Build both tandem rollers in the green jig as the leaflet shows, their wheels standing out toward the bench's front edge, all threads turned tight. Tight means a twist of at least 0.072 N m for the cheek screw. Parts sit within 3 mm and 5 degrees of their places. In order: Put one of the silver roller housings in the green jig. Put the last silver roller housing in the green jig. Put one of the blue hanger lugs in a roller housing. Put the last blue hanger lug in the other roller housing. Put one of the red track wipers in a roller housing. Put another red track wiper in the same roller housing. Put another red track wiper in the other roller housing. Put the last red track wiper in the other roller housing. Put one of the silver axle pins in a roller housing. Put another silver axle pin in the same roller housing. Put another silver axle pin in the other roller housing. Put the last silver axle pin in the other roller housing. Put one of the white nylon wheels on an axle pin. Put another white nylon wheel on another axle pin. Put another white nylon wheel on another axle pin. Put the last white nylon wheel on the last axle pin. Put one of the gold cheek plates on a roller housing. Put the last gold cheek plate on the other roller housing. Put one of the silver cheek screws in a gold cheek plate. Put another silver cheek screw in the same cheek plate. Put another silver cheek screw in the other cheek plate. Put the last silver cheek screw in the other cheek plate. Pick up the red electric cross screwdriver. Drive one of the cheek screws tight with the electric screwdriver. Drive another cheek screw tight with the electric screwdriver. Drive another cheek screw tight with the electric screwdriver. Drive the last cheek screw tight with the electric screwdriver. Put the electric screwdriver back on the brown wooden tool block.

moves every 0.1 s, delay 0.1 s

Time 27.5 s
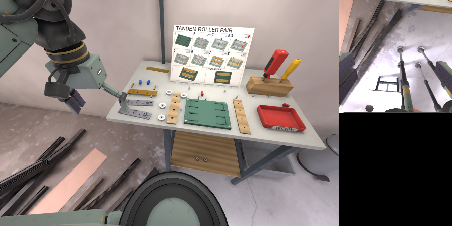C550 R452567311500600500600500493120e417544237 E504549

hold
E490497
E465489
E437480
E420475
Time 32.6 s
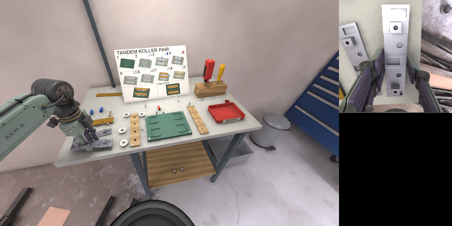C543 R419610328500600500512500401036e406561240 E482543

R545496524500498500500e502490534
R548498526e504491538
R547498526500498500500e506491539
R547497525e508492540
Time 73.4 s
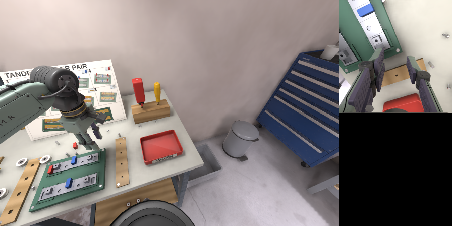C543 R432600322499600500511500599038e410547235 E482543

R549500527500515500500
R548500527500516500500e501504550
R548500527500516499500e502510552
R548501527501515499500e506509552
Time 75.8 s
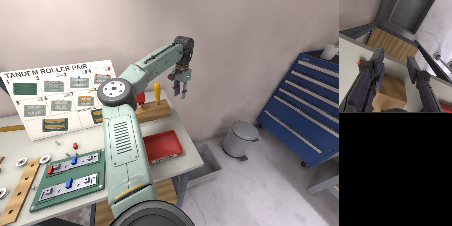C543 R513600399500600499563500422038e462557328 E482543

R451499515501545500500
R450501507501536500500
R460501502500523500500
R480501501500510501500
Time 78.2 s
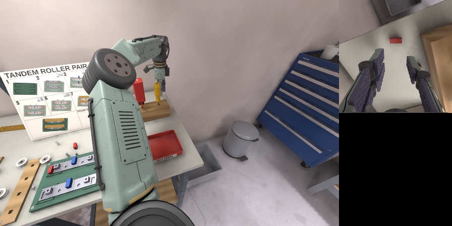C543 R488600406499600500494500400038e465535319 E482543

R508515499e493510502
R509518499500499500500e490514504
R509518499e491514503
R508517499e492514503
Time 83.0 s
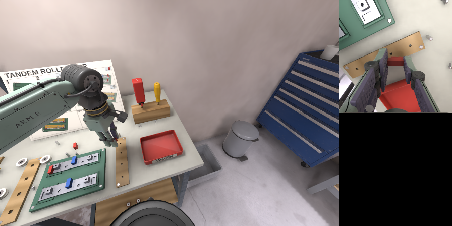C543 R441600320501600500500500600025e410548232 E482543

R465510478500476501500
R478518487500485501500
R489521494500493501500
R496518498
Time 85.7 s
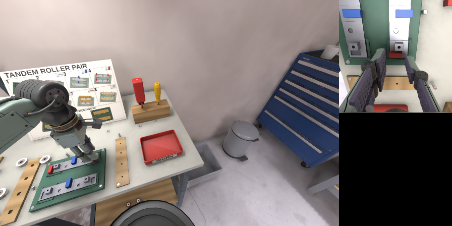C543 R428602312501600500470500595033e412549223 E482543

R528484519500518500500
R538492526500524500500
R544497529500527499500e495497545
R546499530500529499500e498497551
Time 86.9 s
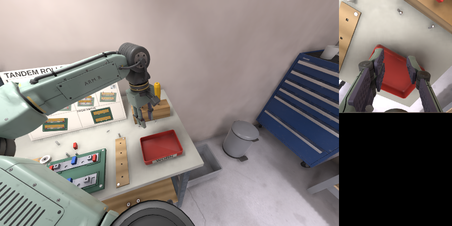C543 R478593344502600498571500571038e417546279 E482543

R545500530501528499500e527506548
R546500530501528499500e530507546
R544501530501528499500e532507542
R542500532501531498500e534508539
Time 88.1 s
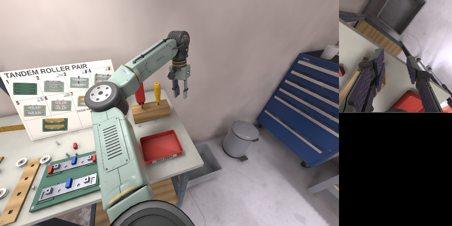C543 R513593392511599493572487432038e458558326 E482543

R467500528505541495500e508504505
R458500523505541495500e503502502
R451500517506539495500
R448500507506536495500
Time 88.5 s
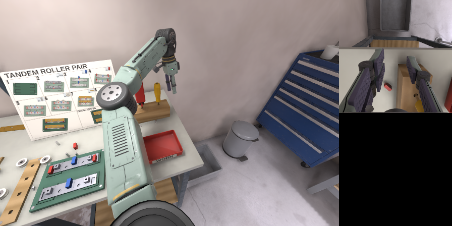C543 R502594403514599491527488404038e460560328 E482543

R447500499505535495500
R448500491505534495500e473501487
R449500485505532495500e467495481
R462506484503524495500e471500483
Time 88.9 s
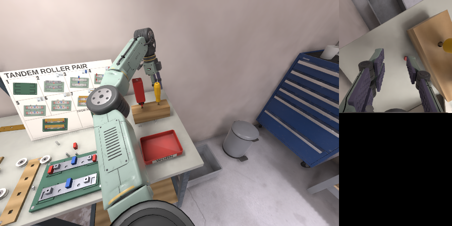C543 R478594402518598490469496405038e449560322 E482543

R481519486501513496500e475511486
R498523492499504497500e485514492
R501513497499501499500
R501502499
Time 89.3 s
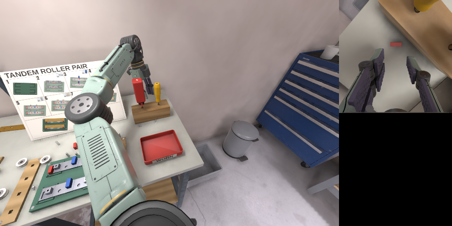C543 R470600397522597489453500412038e442564318 E482543

hold
hold
Re500495499
Re500485496
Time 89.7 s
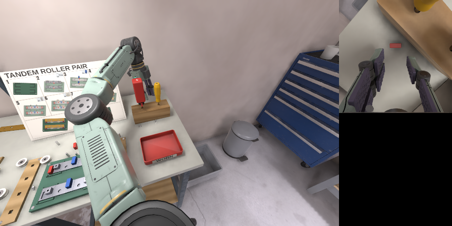C543 R470600397522597488453500412038e442564318 E482543

Re501477495
Re503474494
R500500500e505475495
Re506476495
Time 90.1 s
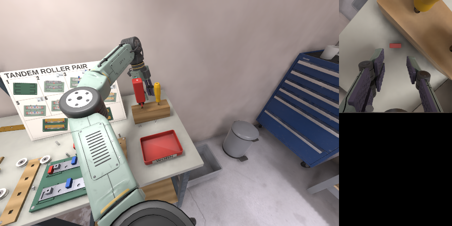C543 R471600397521597488453500412038e442556317 E482543

Re509475496
Re511475497
Re512478497
Re512480498
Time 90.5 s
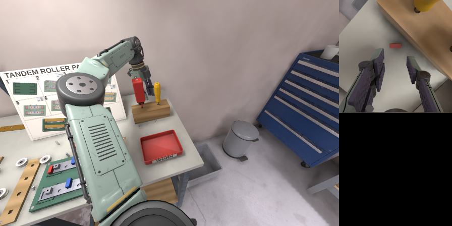C543 R471600397522597488453500412038e446546315 E482543

Re514481499
Re516481499
R500500500e517483500
Re513488500
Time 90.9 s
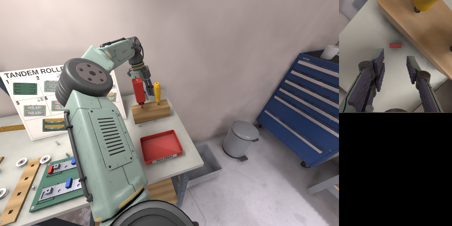C543 R471600397522597488453500412038e454536314 E482543

hold
R499500500
hold
hold
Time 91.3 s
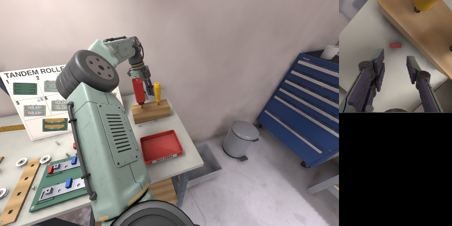C543 R470600397522597488453500412038e455534314 E482543

R502507499
R504514497e491506499
R505518497e487510499
R504517498e487511499
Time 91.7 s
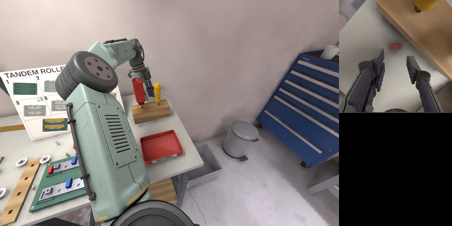C543 R471603397522597488453500412038e454535314 E482543

R505518498500501500500e489511499
R504517497e489511499
R504516497e489512499
R503514498e489513500
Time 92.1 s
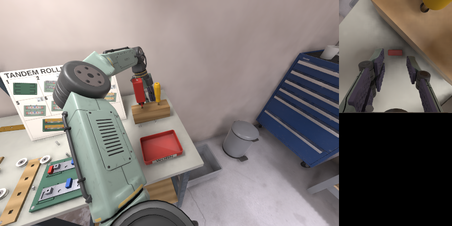C543 R473611396521597488452500412038e449540314 E482543

R502509499
hold
R500500500
R500500500500500500479
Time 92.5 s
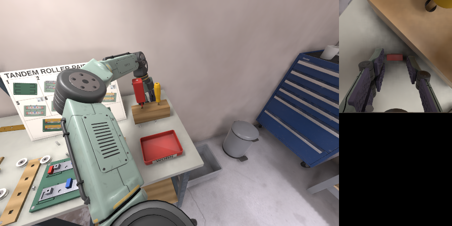C543 R474615395521597488452500412038e446544314 E482543

hold
hold
hold
hold
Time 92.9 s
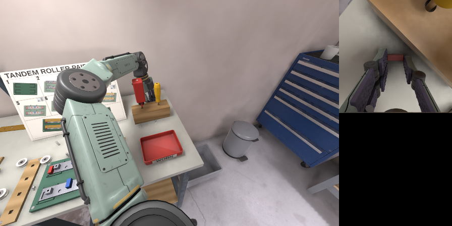C543 R474615395521597488452500412026e446544314 E482543

hold
hold
hold
R500481500e497502498
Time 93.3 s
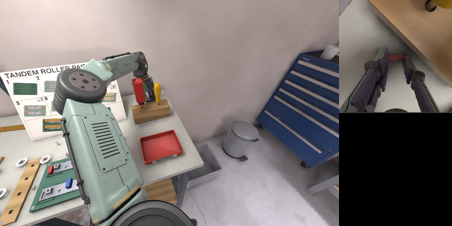C543 R474615395521597488452500412025e446544314 E482543

R501464502e497504499
R501461509501500503500e505506507
R506472517500501506500e521506516
R521486522500501508500
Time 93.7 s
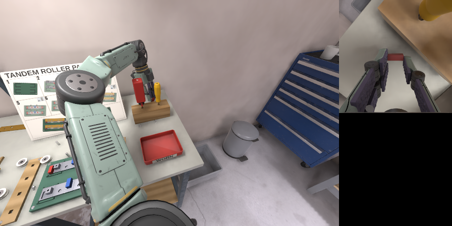C543 R474602398519598489452499412025e446545315 E482543

R538495521500501508500
R548500516501501507500
R550501509501501506500e534498513
R549501498501500505500e525491506
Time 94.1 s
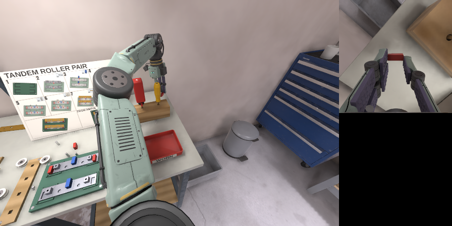C543 R490600405509599489451494413025e461547324 E482543

R546500487501499505500e511491500
R540500474501497506500e495495497
R534500464500495506500e484499494
R527500457500491506500e478504493
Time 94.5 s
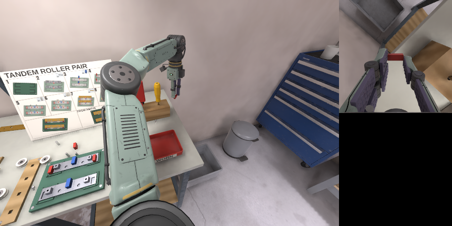C543 R509600398500600490455491411025e467544325 E482543

R521499453500487505500e478501491
R512500451501480506500e476498488
R503500450501474506500e474498486
R492500452502467505500e470502484
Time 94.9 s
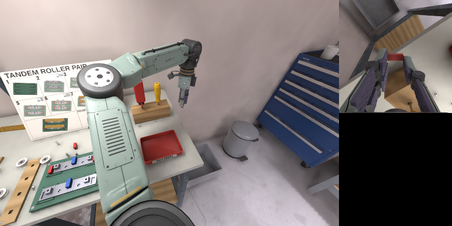C543 R516600378493599492477491403025e457544321 E482543

R484500453502459505500e468499479
R476500454503454506500e466499476
R473500455503452506500e466501474
R471500456504450505500e466500470
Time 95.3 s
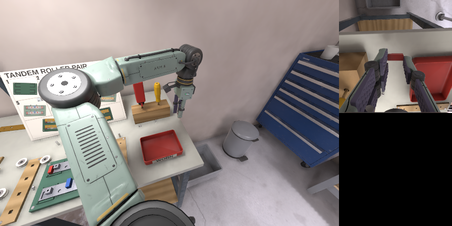C543 R509600358489599493536497407025e444543312 E482543

R470500456504450505500e467503469
R470499456505450506500e470498465
R470500455505449506500e471501464
R469500456505450506500e474494458
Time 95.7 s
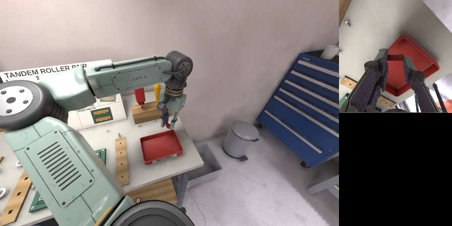C543 R496599337487599493592510462025e427543294 E482543

R468500457506450506500e474497456
R466500459506451506500e476499452
R463500462506452505500
R458500465507452506500e482495439
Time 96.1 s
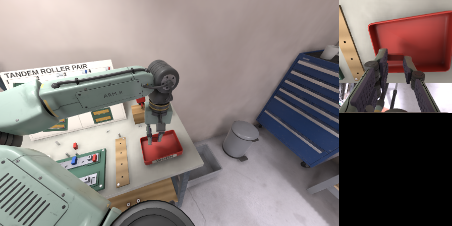C543 R484599322484599493596517523025e419542280 E482543

R455499467507453506500e483504440
R454500470507454506500e487505438
R451500470508453506500e495500431
R452499471508455506500
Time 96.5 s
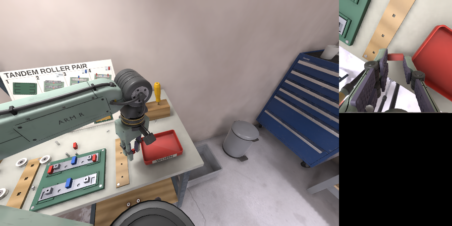C543 R465599309481598493557517580025e412542254 E482543

R452499471509456506500e504506435
R452500472509455506500e508507437
R455502473509458505500e514504443
R466510479507468505500
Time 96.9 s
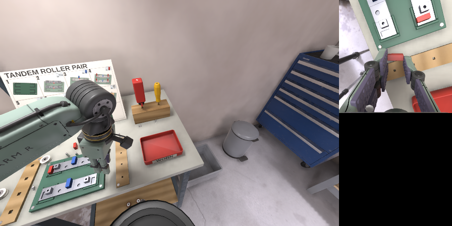C543 R444600297479597493495506600025e413544225 E482543

R479518487504481503500
R490521494502490502500
R497516498
R500510500
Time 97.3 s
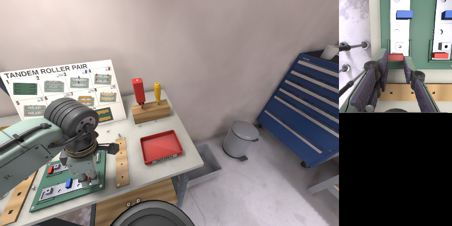C543 R436607292477597492469500595025e416547213 E482543

R500503501
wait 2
R500500500
R500501500
R500504500
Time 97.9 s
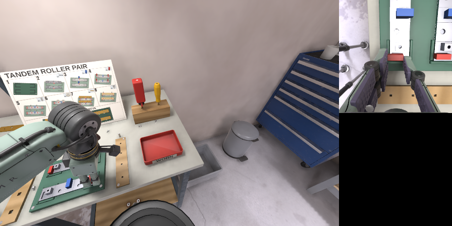C543 R436608292477597493469500595025e416548213 E482543

R500506500
R500507500
R500506500
R500504500
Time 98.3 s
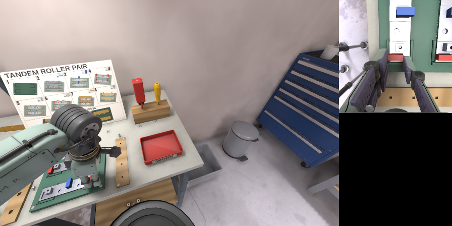C543 R436610292477597492469500595025e416548213 E482543

hold
hold
R500501500500500499510
R500501500500500499507
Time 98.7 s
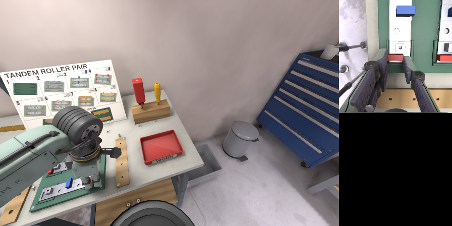C543 R436611292477597492469500595025e415549213 E482543

hold
hold
R499494501500502500500
R497484503499506499500
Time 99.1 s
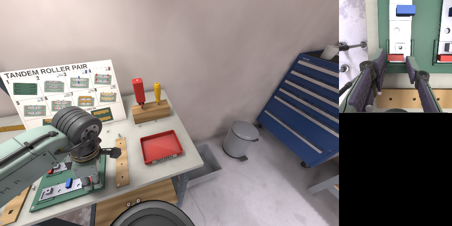C543 R436611292478597492469500595035e415549213 E482543

R493481507497515498500
R487487512495528496500
R482495516493538495500e491515510
R480499519492545494500e495504511
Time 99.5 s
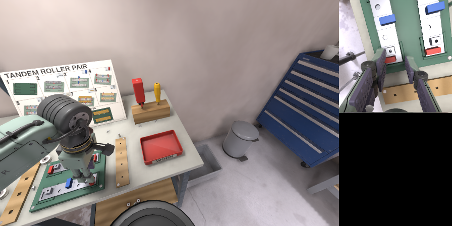C543 R432605296480598494499506600032e414551214 E482543

R479500520492548494505e495503510
R478499521493549494500e493508513
R478500520494548494500e496502512
R479500520494549495500e495503513
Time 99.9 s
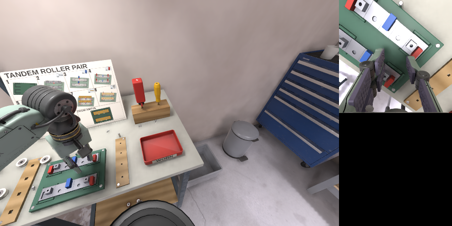C543 R423605304486599495563513577037e411554219 E482543

R479500520495550495500e492512515
R479501521496549495500e495504514
R477501521497550495500e497500514
R478499520497550496500e495506516
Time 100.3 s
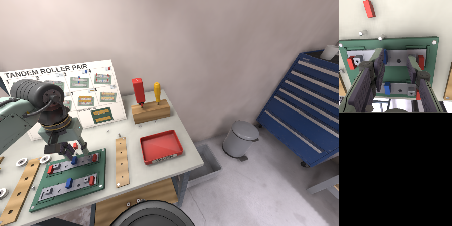C543 R413605314492600497599509506037e409556227 E482543

R478500520498550496500e493513517
R478501520499549496500e496503516
R478500520499550496500e497500518
R479499520500550496500e497503518
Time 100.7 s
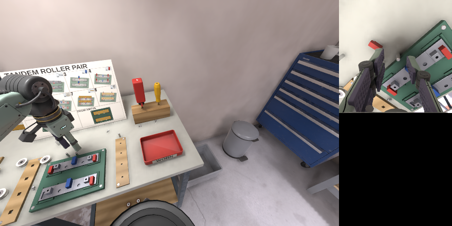C543 R404605322497600499579502439037e407559234 E482543

R482505517500543497500
R487512512501530498500
R493512507501517499500
hold
